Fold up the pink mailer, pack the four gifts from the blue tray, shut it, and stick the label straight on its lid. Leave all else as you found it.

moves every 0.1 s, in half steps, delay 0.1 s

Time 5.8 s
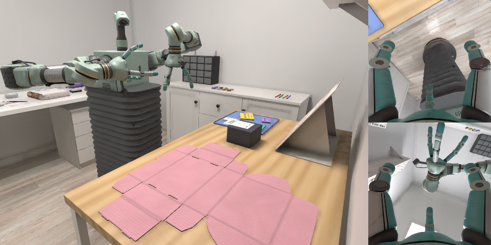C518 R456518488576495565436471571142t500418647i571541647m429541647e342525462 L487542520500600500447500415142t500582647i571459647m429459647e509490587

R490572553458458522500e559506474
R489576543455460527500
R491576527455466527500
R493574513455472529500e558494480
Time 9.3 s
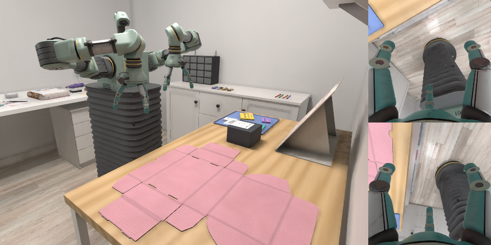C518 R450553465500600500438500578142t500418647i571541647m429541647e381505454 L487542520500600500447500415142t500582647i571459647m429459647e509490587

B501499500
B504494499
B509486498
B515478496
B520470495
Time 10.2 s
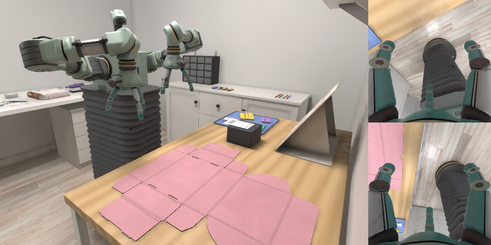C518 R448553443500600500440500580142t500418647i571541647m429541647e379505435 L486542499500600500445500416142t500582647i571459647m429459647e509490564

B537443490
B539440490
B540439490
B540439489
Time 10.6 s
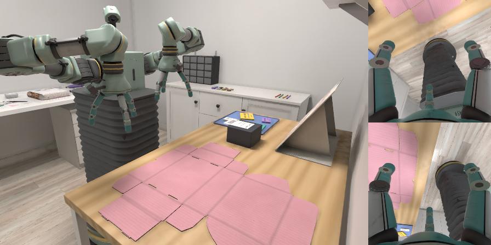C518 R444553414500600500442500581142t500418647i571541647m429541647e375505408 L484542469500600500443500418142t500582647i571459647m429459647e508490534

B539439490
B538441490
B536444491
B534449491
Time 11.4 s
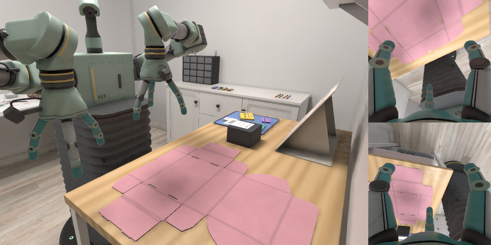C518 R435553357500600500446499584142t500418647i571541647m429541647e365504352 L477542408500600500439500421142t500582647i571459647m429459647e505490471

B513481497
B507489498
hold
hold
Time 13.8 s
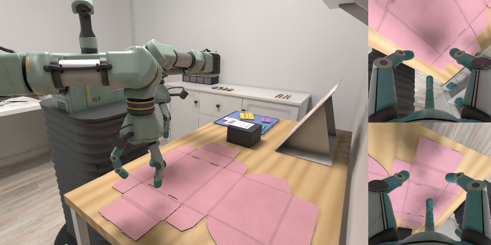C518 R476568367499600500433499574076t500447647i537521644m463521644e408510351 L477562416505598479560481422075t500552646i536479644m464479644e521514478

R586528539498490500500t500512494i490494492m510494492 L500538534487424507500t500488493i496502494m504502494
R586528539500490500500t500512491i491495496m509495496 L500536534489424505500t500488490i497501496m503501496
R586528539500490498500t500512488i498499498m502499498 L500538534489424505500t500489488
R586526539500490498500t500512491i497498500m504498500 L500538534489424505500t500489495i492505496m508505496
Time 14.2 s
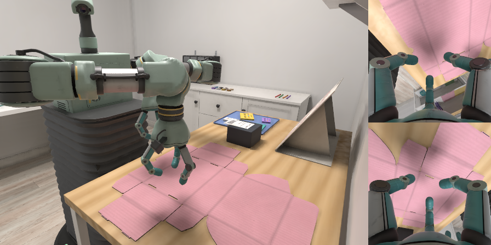C518 R494574375499600500428499569045t500463640i523513633m476513633e427514361 L477570422513596476591479465052t500537639i528484634m472484634e523524480

R586528539498490498500t500509495i498499500 L500538534487424507500t500502501i500500499m500500499e500530504
R586526539498490498500t500507498m503499500 L500538534487424507500t500501499e503510506
R586526539498490498500t500501501i499499499 L500536534487424505500t500501497e500494500
R581526537498490498500t500499500i491495495m508495495 L501536532489428505500e500486498
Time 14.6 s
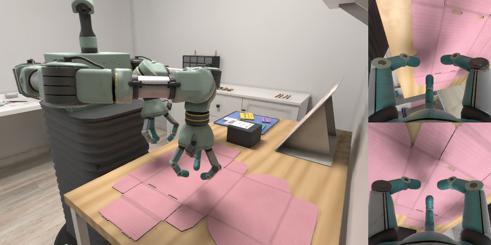C518 R509580381500600500424500565034t500474633i521512633m479512633e441517374 L478577428521595477598481511048t500533635i527484632m473484632e523526480

R554516526t500502500i499500500m500500499 L500522520492450503500e496488496
R523508512t500503499i501501501m499501501 L499510510496474502500
Rm496502502
hold
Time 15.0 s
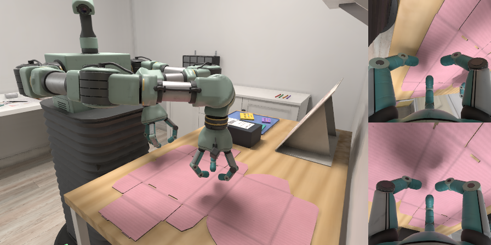C518 R519583385500600499421500562031t500475633i519511632m481511632e448519382 L478581432526594479591484539048t500532633i527484632m473484632e523524479

hold
hold
hold
hold
hold
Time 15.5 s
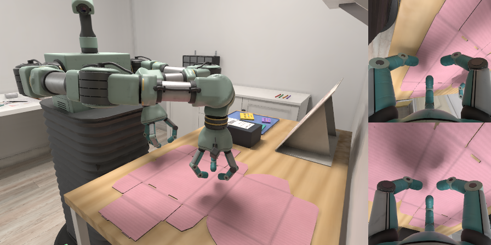C518 R519583385500600499421501562032t500476633i520512632m479512632e448519382 L478581431526594479591484539048t500532633i527484632m473484632e522525479

R496496498 L496496502
hold
hold
R496498502 L498496502
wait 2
R494532501500498500500 L496534498502500500500
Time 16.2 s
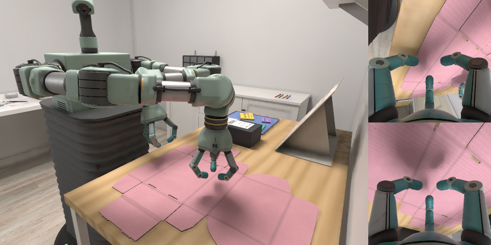C518 R518583385500600499422501562032t500476633i520512632m479512632e448519381 L478581432526594479591484539048t500532633i527484632m473484632e522524479

R492564501 L492566495
R492574501 L494574495
R496556500 L498552496e500528502
R498532500 L502524496e500504502
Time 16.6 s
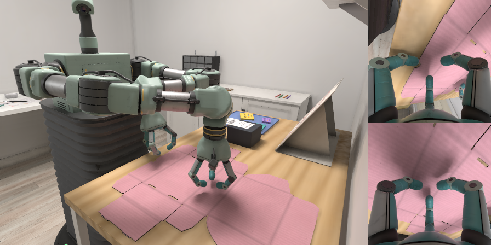C518 R518593385500600499421500561032t500476633i521512632m479512632e447526381 L477591431525595480591484539048t500532633i528484632m473484632e522532478

R498518502 L504508496e504490504
hold
hold
hold
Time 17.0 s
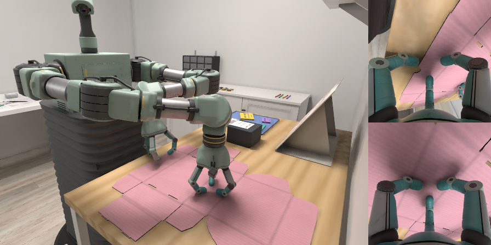C518 R518595385501600499421501561032t500476632i520512632m479512632e448527381 L478593430526595480591484539048t500532633i527484632m473484632e522530478

Rm500500501
R496508504m500500502 Li501500501
Ri501500502 L500500500
hold
Rt500500501m499501502
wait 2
R498510502 L504500496
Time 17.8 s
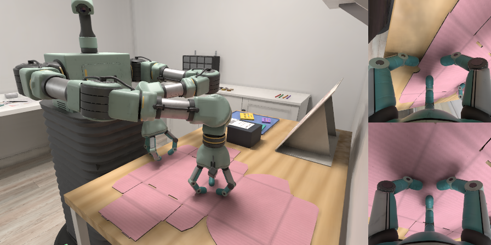C518 R518595385501600499421501561031t500476632i521512632m480511632e448527381 L478593430525595480591484539048t500532633i527484632m473484632e522530478

R498512502m499502502 L509500495
Ri501501502 L513500491i501500502
R498514504t500499501 L513502491
Rm498501503
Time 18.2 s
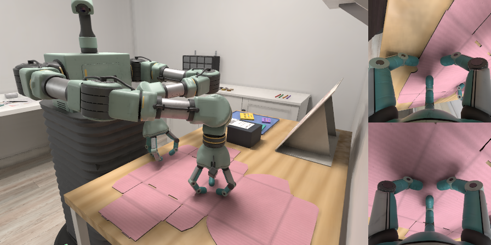C518 R518595385501600499421501561031t500477632i521512632m480512632e448527382 L480593429525595480591484539048t500532633i528484632m473484632e522530479

Ri501500503 L506502497
Rm498502503 L504498496
L504492498i499501501
Ri501501503 L504482498
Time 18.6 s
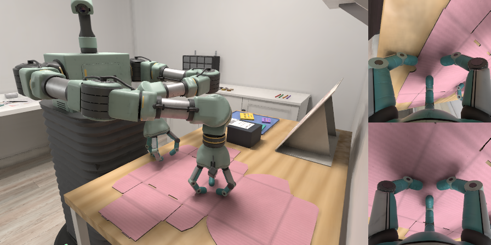C518 R518595385501600499421501561031t500476632i521512632m480512632e448527382 L480593429525595481591484539050t500532633i530482634m473484632e523530480

L502472498i497502500
Rm497502503 L502452498i496503499
L504440496i495504498
Rt500499502 L504450496
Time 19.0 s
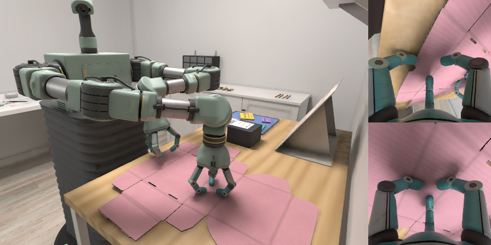C518 R518595385500600499421501561031t500476632i521512632m480512632e448527382 L481586429525595480591484539050t500532633i531482635m473484632e523525480

Li495504497
Li494504497
Rt500498501i501501503 Li498501499
Rm496502503 Li501499500
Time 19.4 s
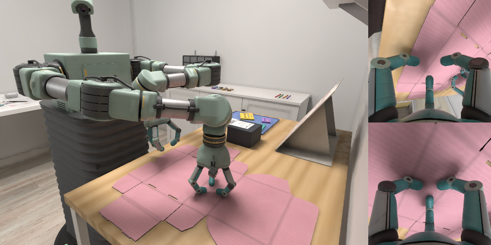C518 R518595385501600499421501561031t500477633i521512632m480512632e448527382 L481583428526595480591484539046t500532633i526486632m473484632e523523480

L498502504
L484520514
Rm496503504 L471540523i501499500
L474546521
L487538509
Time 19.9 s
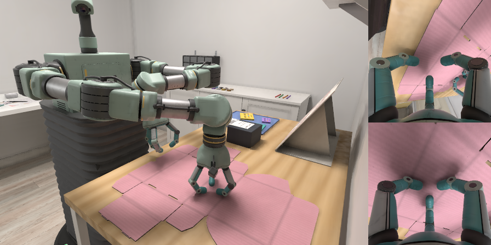C518 R518595385500600499421501561031t500476633i521512632m480512632e448527382 L478587431526595480591484539048t500532633i527485632m473484632e522527478

L500530500
Rt500498501 L504524496
Rm495503504 L506516497
L507508495
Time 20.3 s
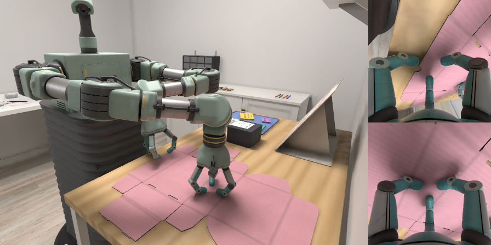C518 R518595385500600499421501561032t500476633i521512632m480512632e448527382 L478592431526595480591483539048t500532633i528484632m473484632e522530478

hold
Li501499501
hold
Li501499502
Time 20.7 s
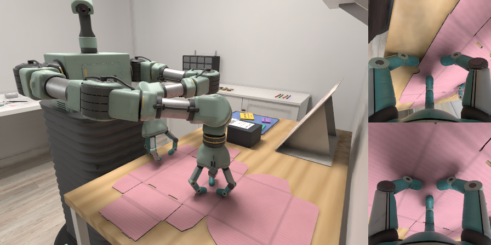C518 R518595385501600499421501561032t500476633i521512632m480512632e448527382 L478593430525595480591484539048t500532633i527484632m473484632e522531479

hold
L502500498
Rt500499501i502502503m494504504 L506500497i501499502
L511500493
L513500489i501499502
L513500489
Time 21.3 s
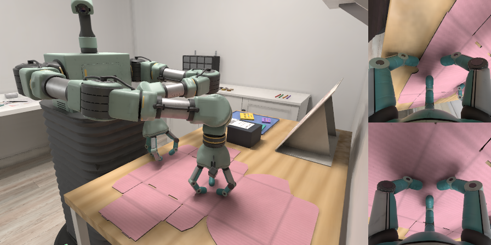C518 R518595385501600499421501561032t500476633i521512632m480512632e448527382 L480593429525595480591484539048t500532633i527484632m473484632e522531480

hold
L507502495i500500502
L504498496
L504492496i498501501
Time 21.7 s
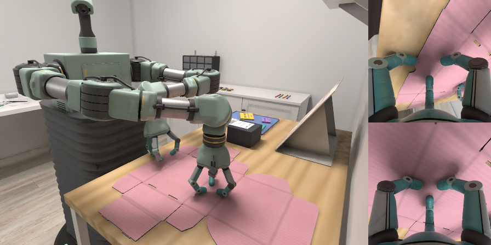C518 R518595385501600499421501561032t500476633i521512632m480512632e448527382 L480593429525595481591484539050t500532633i530483633m473484632e523530480

L504482496i497501501
Rm493504504 L502472498i496502500
Rt500499501 L502452498i494503499
L502440498i493504498
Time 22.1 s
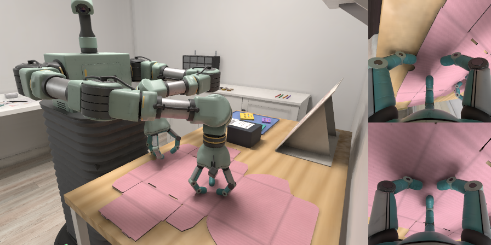C518 R518595385501600499421501561032t500476633i521512632m480512632e448527382 L481589429525595480591484539051t500532633i532482635m473484632e523527480

L502450498i493504497
L502472498i493504497
Ri503501504 Li493504496
Rm493504505
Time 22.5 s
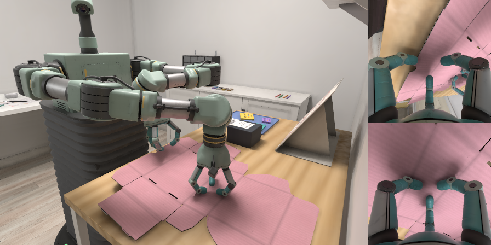C518 R518595385501600499421501561032t500476633i520512632m479512632e448527382 L481583429525595480591484539049t500532633i529483634m473484632e523523480

Li493504497
L504492496i493504497
L511466491
Ri504501503 L518432484
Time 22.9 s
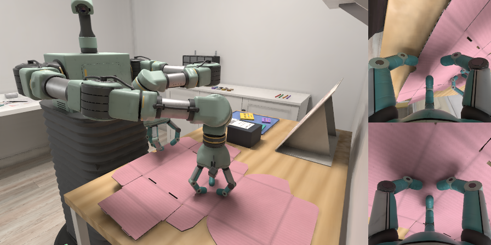C518 R518595385501600499421501561032t500476633i520512633m479512632e448527382 L481582428525595481591484539049t500532633i529483633m473484632e523522480

L531402475i493504497
L542388466
L553386457i492504496
L562392450
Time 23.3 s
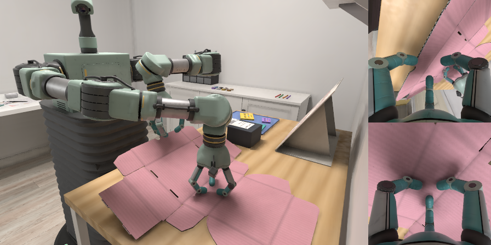C518 R518595385501600499421501562032t500475633i520512633m479511632e448527382 L487564424525595481591484539049t500532633i529484632m473484632e523510483

Rt500501500 L568404443i492504497
Ri504502503 L573414441i493503499
L568432445
L559448452i496501502
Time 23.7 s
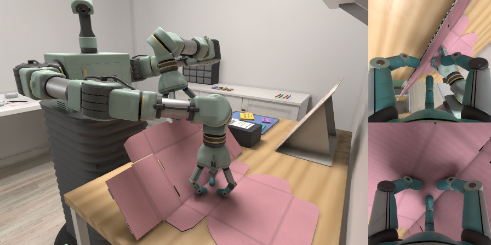C518 R518595385501600499421501562031t500476633i520511632m479511632e448527382 L497549416525595481591484539045t500532633i524486629m473484632e522502484

Rm492505505 L544466464i498500503
L529480477i500499503
Rm492506505 L500502498i502498503
Ri505503504 L474522519i503497503
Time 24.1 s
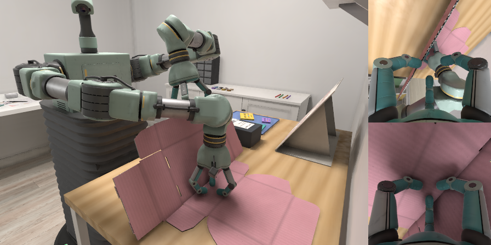C518 R518595385501600499421501561031t500476633i521512632m479511632e448527382 L504543410525595481591484539044t500532633i522487630m473484632e520497484

L452542537i504497504
L443554544i504496504
L443564546i504496504
Rt500499499 L447570543i503496504
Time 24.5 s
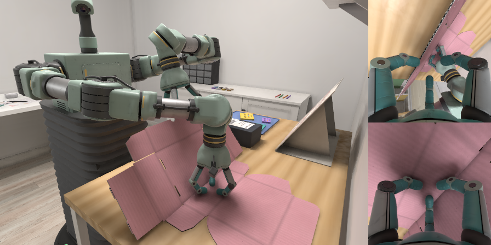C518 R518595385501600499421501561031t500476633i521512632m479511632e448527382 L495551418525595480591484539048t500532633i528484632m473484632e522502484

L454570535
Rm492507505 L461566530
L469554523i496501501
Rt500501500 L474542521i495502500
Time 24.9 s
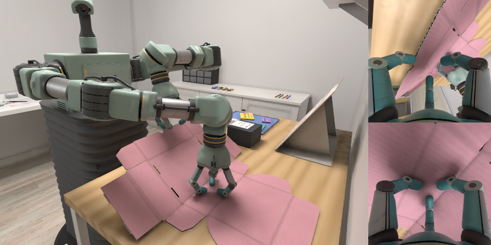C518 R518595385501600499421501562032t500475632i521512632m479512632e448527382 L487563423526595480591484539052t500532633i533481635m473484632e523509483

L472530521i494502499
L469528525i494502498
L471554529i497501498
Rm491506505 L477582530i500501498
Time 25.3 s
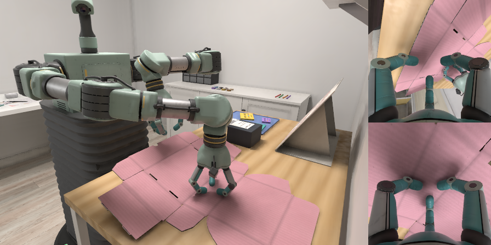C518 R518595385501600499421501562032t500476632i521512632m479512632e448527382 L483569427526594480591484539047t500532633i526483634m472484632e523513481

L487586527
Rt500500501 L498566520
L523538506i501500500
R495510506t500496500i509504503m488508505 L541522494
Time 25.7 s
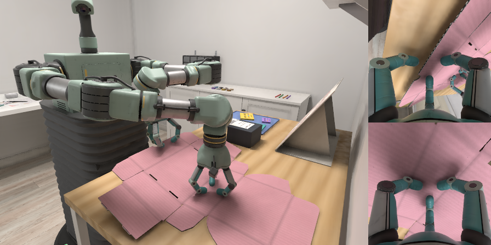C518 R518595385500600499421501562032t500476632i521512632m479512632e448527382 L481582431526595480591484539048t500532633i527484632m472484632e524521481

R497482506t500496500i510505503m487508505 L539516492
R491454505m487508505 L519518496
R469442507500500500500 L502522502
R443446508i497499498m502498498 L494522503
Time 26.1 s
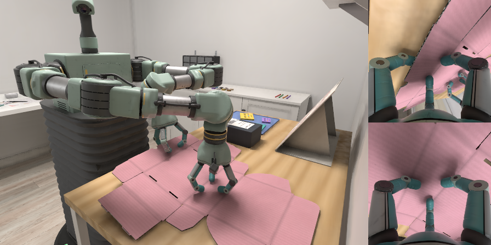C518 R518591385500600499421500561050t500473633i529517635m468519637e448526382 L487586430525595480591484539048t500532633i527484633m472484632e526524486

R421460508i495497498m508495496 L492522503
R417470509t500503500i497498498m505496496 L494522501
R418486516i498498499m504497498 L496518502
R421504522t500499500i496498499m503498499 L498512502
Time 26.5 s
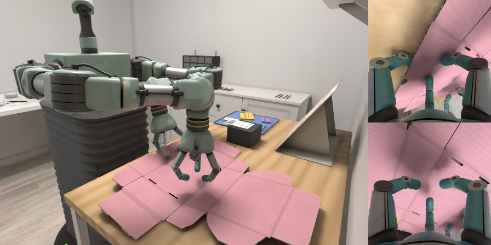C518 R503584387501600499421501561041t500474633i526515633m473515633e435519368 L486590430526595480591484539048t500532633i527484633m472484632e525528486

R421516526t500501500m505497499 L500506502
R425522526t500502499i498499498m502499498 L500504502
R448536519t500507497i495497496m506497496
R475552509t500500499i498499499m502499499 L498502502
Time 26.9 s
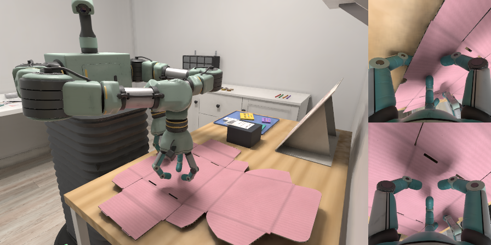C518 R491588391501600499421501561034t500477632i522513631m477513631e427522361 L486592430526595480591484539048t500532633i528484633m472484632e525529486

R494560503t500502499i493496498m507496498
R498554502t500497502i501501502m499500502
R498534502t500501500i498499500m502499500
Rt500497502i504502503m496502503
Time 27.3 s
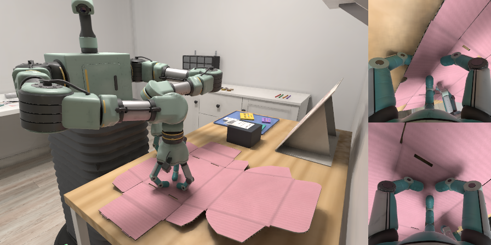C518 R490596391501600499421501562027t500478630i518511629m482511629e427527361 L486592431526595480591483539049t500532633i529483634m472484632e525530486

Rt500496503i505503504m496502504
Rt500496504i506503505m495502505 Li497502498
Rt500495505i507504506m494503506 Li497502497
L500492500
Rt500494505i508504506m493503506 L504476496
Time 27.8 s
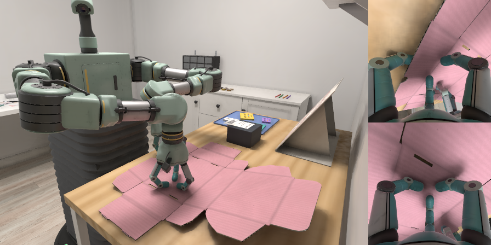C518 R490596391501600499421501562027t500478630i518511630m482511630e427527361 L486592431526594480591483539049t500532633i529483634m472484632e525530486

Rt500493506i509505507m492504507 L509456491i497502497
Ri510505507m491504507 L520442484i496502497
Rt500492506i510506507m490504507 L529440475i495503496
Ri511506507m489505507 L540448468
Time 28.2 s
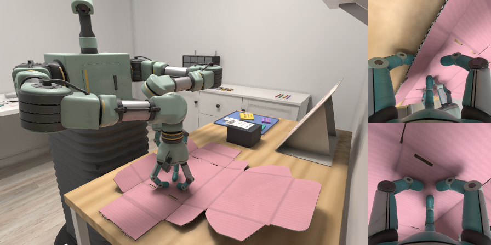C518 R490595391501600499421501561028t500477631i519511631m482511631e427527361 L489586429526594480591483539050t500532633i530483634m472484632e526526486

Rt500491506i511506507m489505507 L548458461i494503496
Ri512507507m488506507 L553474457i493504496
L553486457
R496524500t500491505m488506506 L548498461i492504496
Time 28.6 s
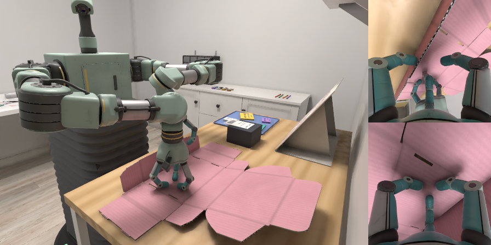C518 R490595391501600499421501561030t500476632i520511632m481511632e427526361 L498579422526595480591484539050t500532633i530483633m472484632e526521488

Ri512507506m487506506 L542506466e502500502
Rt500491505i512507507m487507507e502522502 L533510475i492504497
Rt500491505i512507507 L524512482
hold
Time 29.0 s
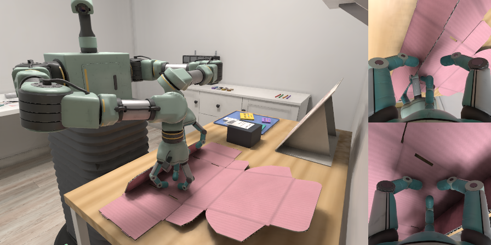C518 R491595391501600499421501561033t500475633i521513632m479512632e427526361 L503580417525595480591484539048t500532633i527484631m472484632e526521488

Li495503499
Ri512507507m487506507 L496496502
L487492511i495503500
L474490521i496503500
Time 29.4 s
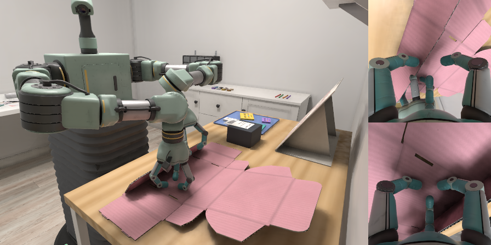C518 R491595391501600499421501562034t500475633i521513632m479512632e427527361 L504580417525595480591484539047t500532633i526485631m472484632e526522488

L463490530
Rm487506506 L456496534
L456502536i499500500
Rt500493504i513506506m487506506 L460512532i501499501
